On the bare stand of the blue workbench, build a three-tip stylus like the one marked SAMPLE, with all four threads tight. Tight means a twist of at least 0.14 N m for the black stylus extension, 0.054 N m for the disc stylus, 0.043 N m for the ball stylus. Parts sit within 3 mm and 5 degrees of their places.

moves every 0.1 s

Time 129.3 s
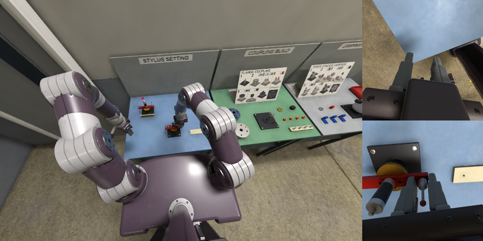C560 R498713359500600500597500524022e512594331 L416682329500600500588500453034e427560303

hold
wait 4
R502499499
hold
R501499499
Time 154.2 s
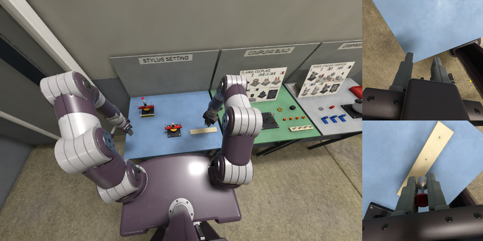C560 R548706360501600500577500437020e547584333 L416682329500600500588500453034e427560303

R464490496500483501500
R463490496500483501500
R463490496500482500500
R463490496500482500500
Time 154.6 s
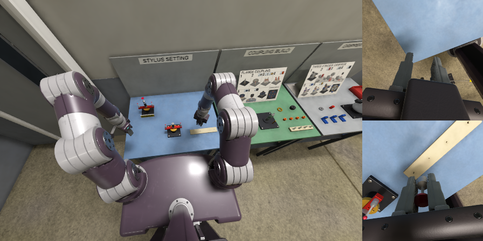C560 R532702358501600501592499460020e535581331 L416682329500600500588500453034e427560303

R464490497499483501500
R465490497499483501500
R464490497500482501500
R463490497500482501500
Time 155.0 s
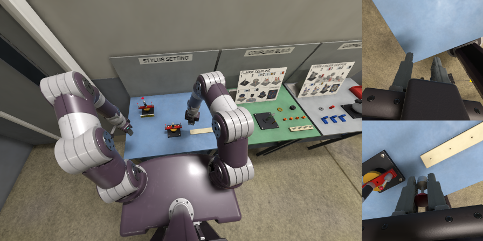C560 R516698357501600500599499486020e525578328 L416682329500600500588500453034e427560303

R463490497500483501500
R463490496500483501500
R464491497500482501500
R464492497500482501500
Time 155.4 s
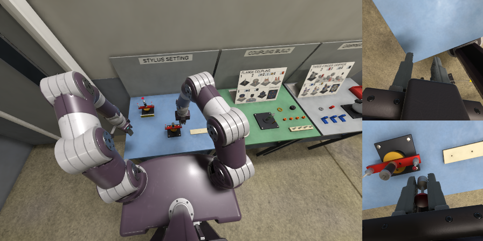C560 R499694355501600500599499513020e515576324 L416682329500600500588500453034e427560303

R464493497500483500500
R469495497500486500500
R477497497499489501500
R488497499500494501500
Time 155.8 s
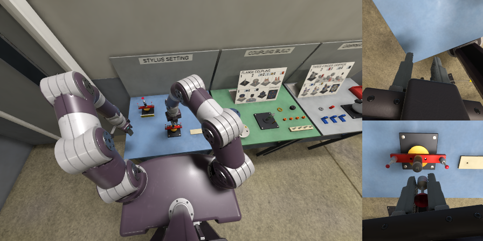C560 R486692354501600500594499534020e507577322 L416682329500600500588500453034e427560303

R498499499500498501500
hold
hold
hold
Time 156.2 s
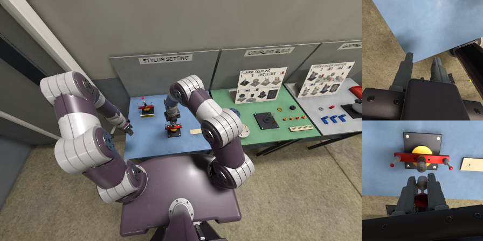C560 R484692354500600500593500536020e507577321 L416682329500600500588500453034e427560303

hold
hold
R502499499
hold
hold
